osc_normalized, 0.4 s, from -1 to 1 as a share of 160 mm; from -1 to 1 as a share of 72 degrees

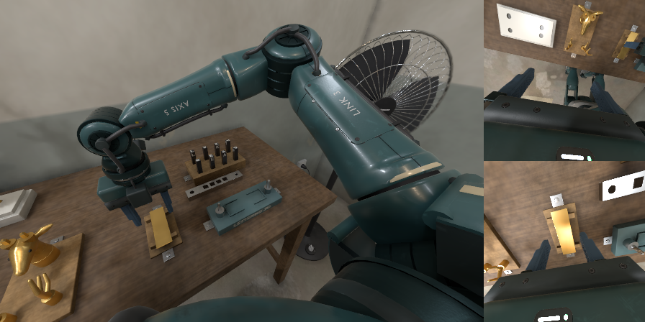R 404 11 866, 0 0 -100, 0 -100 0, 58. L 309 280 1091, 0 0 -100, 0 -100 0, 110. Base. Head -31 38. Camera 103 -44 1197, 68 -41 -62, -51 -86 0

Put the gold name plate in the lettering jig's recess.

[-0.022, 0.000, -0.092, 0.000, 0.000, 0.000, -0.05, 0.000, 0.000, 0.000, 0.000, 0.000, 0.000, -1.00, 0.000, 0.000, 0.000, 0.000, 0.000]
